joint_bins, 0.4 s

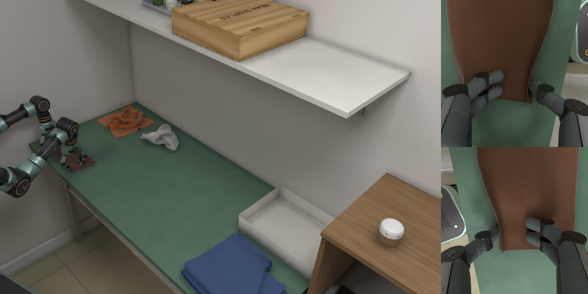R joints 29 -11 81 -2 -104 21, 580 -124 19, 10 14 -98, 95 -30 5, 35, tips 0 -29 146, 12 23 147, -12 24 147. L joints 47 -16 50 -3 -95 -3, 630 54 19, 2 -14 -99, -97 24 -5, 35, tips 0 28 146, 12 -23 147, -12 -25 146. Torso joints 662. Base. Camera -453 -1432 1243, 72 38 -58, 49 -87 4

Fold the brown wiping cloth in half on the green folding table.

131 129 124 130 129 128 40 128 133 128 128 123 128 128 124 128 133 129 118 130 133 129 47 128 126 128 128 133 128 128 132 129 128 128 128 128
